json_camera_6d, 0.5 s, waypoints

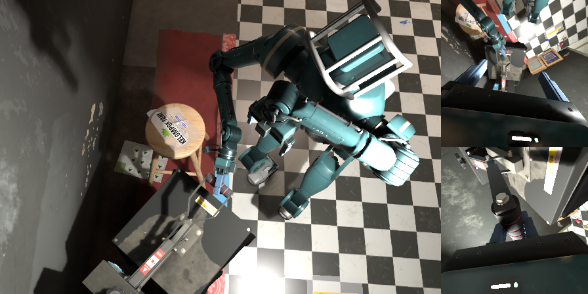R -7 158 1481, -22 98 4, 25 2 97, 31. L 123 -30 1095, -5 37 93, 67 70 -24, 110. Camera 2289, 5 -37 -93
{"right": {"position": [-0.007, 0.158, 1.481], "rotation": [-0.944, -0.219, 0.248, 0.250, 0.019, 0.968], "gripper": 0.031}, "left": {"position": [0.123, -0.030, 1.095], "rotation": [0.744, -0.606, 0.281, 0.667, 0.705, -0.244], "gripper": 0.110}}

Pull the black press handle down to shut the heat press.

{"right": {"position": [-0.012, 0.198, 1.572], "rotation": [-0.945, -0.212, 0.248, 0.243, 0.050, 0.969], "gripper": 0.000}, "left": {"position": [0.122, -0.029, 1.095], "rotation": [0.744, -0.607, 0.280, 0.667, 0.705, -0.243], "gripper": 0.110}}
